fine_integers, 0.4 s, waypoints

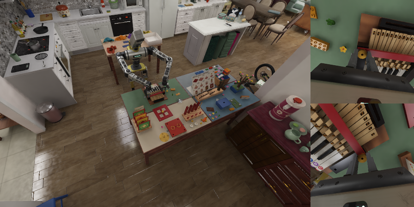R 548 1 84, 0 0 -100, 96 -27 0, 25. L 532 229 86, 1 0 -100, 0 -100 0, 25. Base. Camera 1614 -348 1407, -55 23 -80, 36 93 3
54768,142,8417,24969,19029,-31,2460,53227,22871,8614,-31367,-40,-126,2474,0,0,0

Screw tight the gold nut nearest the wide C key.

54761,130,8343,28262,13683,-17,0,53152,22804,8614,-30621,6569,-48,40,3,2,3
